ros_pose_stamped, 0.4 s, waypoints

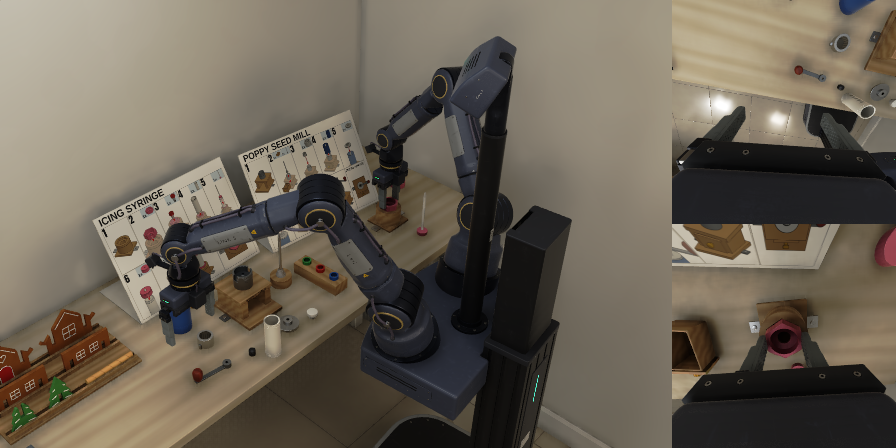R 454 -366 877, 0 0 -100, -11 -99 0, 48. L 400 501 1042, 0 0 -100, 0 -100 0, 110. Base. Camera -676 1398 2322, 49 -64 -59, -80 -60 1
right_pose: {position: {x: 0.4545, y: -0.3657, z: 0.8770}, orientation: {x: 0.999, y: -0.054, z: -0.002, w: 0.002}}
right_gripper: {position: 0.0479}
left_pose: {position: {x: 0.4003, y: 0.5007, z: 1.0423}, orientation: {x: -1.000, y: 0.000, z: 0.001, w: 0.000}}
left_gripper: {position: 0.1100}
base: {forward: 0.0000, left: 0.0000, turn_left: 0.000}

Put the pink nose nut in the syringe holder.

right_pose: {position: {x: 0.4548, y: -0.3651, z: 0.8681}, orientation: {x: 0.999, y: -0.046, z: 0.000, w: 0.001}}
right_gripper: {position: 0.0379}
left_pose: {position: {x: 0.4002, y: 0.5003, z: 1.0426}, orientation: {x: -1.000, y: 0.000, z: 0.000, w: 0.000}}
base: {forward: 0.0002, left: 0.0000, turn_left: 0.001}
